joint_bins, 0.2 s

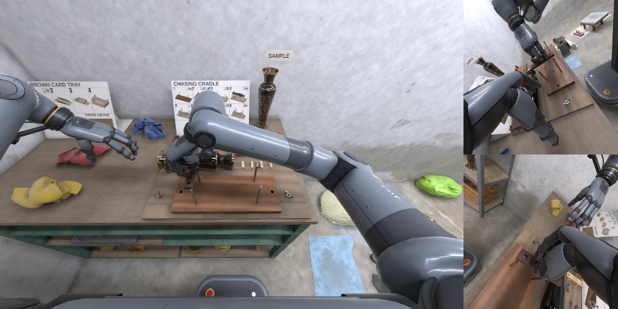R joints 63 25 -53 114 73 -81 1, 422 136 207, 0 -10 -99, 0 99 -10, 13, tips 17 31 123, 25 61 125, 6 61 124, -13 42 57. L joints 9 70 15 108 111 -99 -53, 458 377 236, -1 -1 -100, -17 99 -1, 96, tips 17 13 122, 29 -106 123, 6 -107 125, -18 -107 121. Torso joints 624. Base. Head 0 47. Camera 130 0 599, 68 0 -73, 0 -100 0

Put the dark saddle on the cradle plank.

127 128 127 128 128 129 127 1 128 128 128 128 128 128 128 128 128 128 128 128 128 128 128 128 128 128 128 255 128 128 128 128 128 128 128 128 128 128 128 128 128 128 128 128 128 128
